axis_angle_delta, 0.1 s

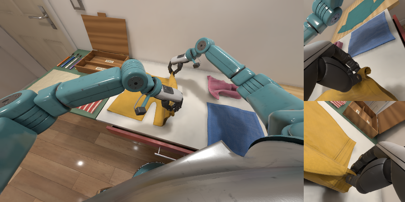R 604 -333 188, 4 4 -100, 72 69 6, 0, tips 17 45 122, 20 58 124, 4 52 122. L 336 -174 252, -5 -12 -99, 19 97 -12, 0, tips 15 -47 121, 22 -58 126, 3 -56 125. Base. Head -20 55. Camera 162 -25 618, 54 -20 -82, -34 -94 0

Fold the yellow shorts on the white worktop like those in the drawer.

right position: 1.0 1.2 0.8; rotation: 0.08 0.43 -0.90 0.4; thumb: 0.3 2.9 -1.7; index: 0.0 -2.3 -1.1; middle: 0.1 -0.6 -0.3
left position: 1.6 2.2 1.4; rotation: -0.48 0.19 -0.86 1.8; thumb: 0.5 -2.9 -1.7; index: -0.3 2.6 -1.3; middle: 0.2 1.1 -0.6
base: 0.0 0.0 0.0
